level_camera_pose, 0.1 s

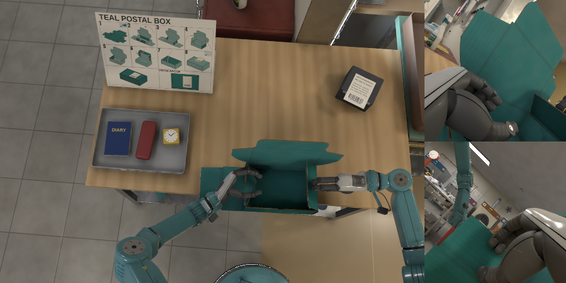R 340 1140 217, -69 73 3, -73 -69 3, 32, tips 15 24 124, 21 72 125, 4 70 125. L 151 1176 233, 99 9 -3, -5 20 -98, 34, tips 23 -23 124, 21 -73 125, 6 -73 125. Base. Camera 1249, 0 95 31, 100 0 0
R585785304431573503427431503032t500500500i500500500m500500500 L538794308599509497495520402034t500500500i500500500m500500500 B500500500

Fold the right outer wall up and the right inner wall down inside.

R584790304453588502412453504032i500499500m500501500 L537797308599510497495519402036t492501500m498500500
